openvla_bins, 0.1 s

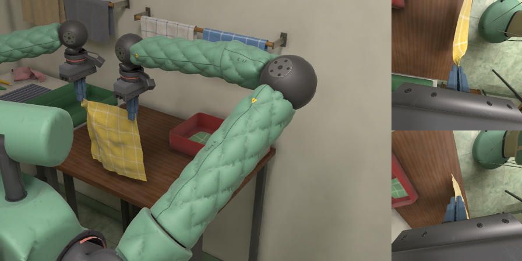R -190 -46 1354, -5 86 50, -55 39 -73, 2. L -370 -108 1451, -1 87 49, -58 39 -72, 2. Camera 903, 2 -88 -48

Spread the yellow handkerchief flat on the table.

128 128 127 127 128 128 7 128 129 128 128 128 128 7
